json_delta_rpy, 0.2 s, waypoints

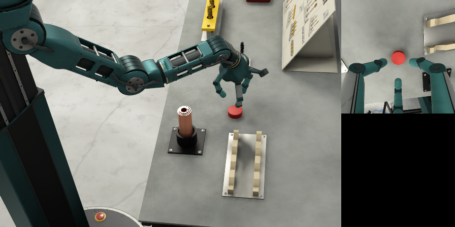R 415 460 82, 0 0 -100, -34 -94 0, 58, tips 0 -37 152, 32 19 152, -32 19 152. Base. Camera 981 -691 1308, -41 57 -71, 86 51 -8

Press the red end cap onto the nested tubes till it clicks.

{"arm": {"position": {"x": 1.5, "y": 0.3, "z": -2.2}, "rotation": {"roll": 0.0, "pitch": 0.1, "yaw": 0.0}, "thumb": {"thumb_x": 0.0, "thumb_y": -0.2, "thumb_z": 0.0}, "index": {"index_x": 0.2, "index_y": -0.2, "index_z": -0.1}, "middle": {"middle_x": 0.3, "middle_y": -0.5, "middle_z": -0.1}}, "base": {"forward": 0.1, "left": 0.0, "turn_left": 0.0}}
